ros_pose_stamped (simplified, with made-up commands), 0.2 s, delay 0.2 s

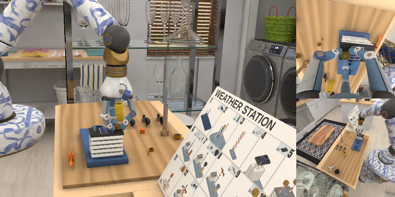R 440 -229 1000, 0 1 -100, -92 39 0, 21, tips 0 -18 146, 16 8 146, -17 9 146. Base. Camera 281 -1132 1336, 26 93 -27, 96 -26 3
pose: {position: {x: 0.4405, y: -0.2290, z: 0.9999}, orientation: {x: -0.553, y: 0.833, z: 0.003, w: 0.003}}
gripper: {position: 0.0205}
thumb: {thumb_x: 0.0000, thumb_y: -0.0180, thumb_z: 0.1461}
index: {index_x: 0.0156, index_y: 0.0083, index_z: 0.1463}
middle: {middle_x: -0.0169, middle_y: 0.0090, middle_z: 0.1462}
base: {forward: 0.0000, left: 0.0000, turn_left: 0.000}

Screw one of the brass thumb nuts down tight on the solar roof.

pose: {position: {x: 0.4411, y: -0.2271, z: 1.0001}, orientation: {x: -0.656, y: 0.754, z: 0.006, w: 0.006}}
gripper: {position: 0.0254}
thumb: {thumb_x: 0.0000, thumb_y: -0.0210, thumb_z: 0.1461}
index: {index_x: 0.0172, index_y: 0.0093, index_z: 0.1465}
middle: {middle_x: -0.0195, middle_y: 0.0104, middle_z: 0.1465}
base: {forward: 0.0001, left: 0.0000, turn_left: 0.000}
